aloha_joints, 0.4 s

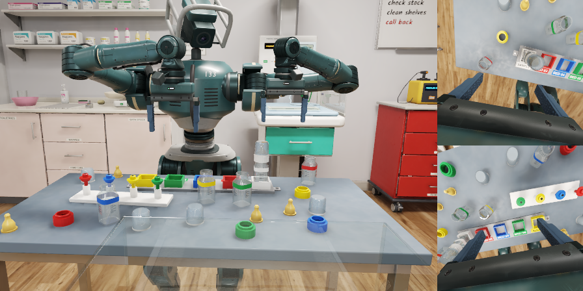R joints 105 18 -87 96 -75 96 -101, 416 -16 209, 0 0 -100, 0 -100 0, 110. L joints 118 81 -90 135 -66 106 -122, 279 300 220, 0 0 -100, 1 -100 0, 110. Torso joints 348. Base. Camera 1267 150 354, -97 -5 -22, -5 100 1
[2.061, 1.407, -1.565, 2.355, -1.154, 1.856, -2.124, 1.00, 1.831, 0.311, -1.522, 1.672, -1.311, 1.671, -1.761, 1.00, 0.348, 0.000, 0.000, 0.000]

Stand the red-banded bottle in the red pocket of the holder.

[2.052, 1.424, -1.568, 2.357, -1.167, 1.860, -2.150, 1.00, 1.821, 0.289, -1.528, 1.656, -1.322, 1.662, -1.770, 1.00, 0.348, 0.000, 0.000, 0.000]
